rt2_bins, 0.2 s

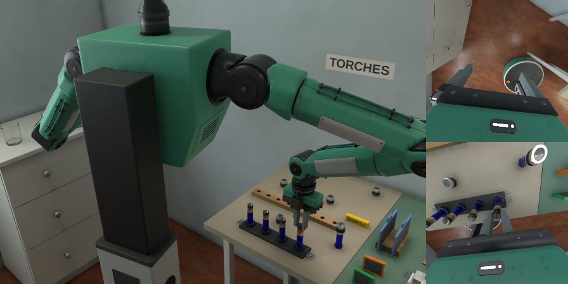R 229 -345 888, 0 0 -100, -25 -97 0, 18. L 453 478 993, 0 0 -100, 0 -100 0, 110. Base. Camera -763 -580 1661, 79 42 -44, 45 -89 -4

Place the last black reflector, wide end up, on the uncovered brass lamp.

0 128 127 126 128 128 128 220 128 128 128 128 128 128 0 128 128 128
